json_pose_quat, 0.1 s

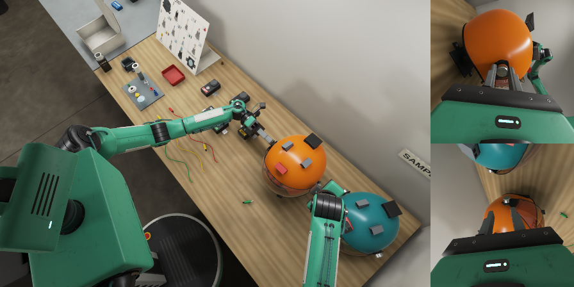R 721 -171 255, 41 34 -85, -85 -19 -49, 38. L 698 119 158, 21 -98 0, -37 -8 93, 27. Base. Camera 367 -309 1205, 11 45 -89, 89 -44 -12
{"right": {"position": [0.721, -0.171, 0.255], "rotation": [0.269, -0.768, 0.577, -0.067], "gripper": 0.038}, "left": {"position": [0.698, 0.119, 0.158], "rotation": [0.677, 0.703, -0.063, 0.207], "gripper": 0.027}, "base": [0.000, 0.000, 0.000]}

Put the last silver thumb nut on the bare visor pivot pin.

{"left": {"position": [0.698, 0.117, 0.158], "gripper": 0.000}}
